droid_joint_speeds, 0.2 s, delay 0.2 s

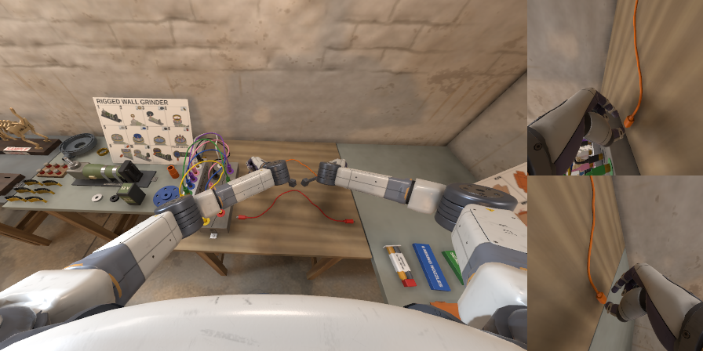R joints 60 42 -91 90 13 -81 56, 599 -336 41, -2 -64 -77, 100 -5 2, 10, tips 15 29 125, 16 65 125, 6 43 74, -10 40 66, -21 39 60. L joints 48 2 -71 68 -8 -94 42, 613 59 41, 4 64 -76, -100 5 -2, 10, tips 15 -29 124, 15 -65 125, 6 -44 74, -10 -40 66, -21 -39 60. Torso joints 810. Base. Head 0 52. Camera 126 0 655, 62 0 -78, 0 -100 0

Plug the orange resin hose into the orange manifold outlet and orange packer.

[-0.03, 0.00, -0.01, -0.01, -0.03, 0.03, 0.01, 0.90, 0.000, 0.000, 0.000, 0.000, 0.000, 0.000, 0.000, 0.000, 0.000, 0.000, 0.000, 0.000, 0.000, 0.000, 0.000, -0.01, -0.01, -0.01, -0.03, -0.01, 0.03, 0.02, 0.89, 0.000, 0.000, 0.000, 0.000, 0.000, 0.000, 0.000, 0.000, 0.000, 0.000, 0.000, 0.000, 0.000, 0.000, 0.000, 0.000, 0.000, 0.000, 0.00, 0.00, 0.00]
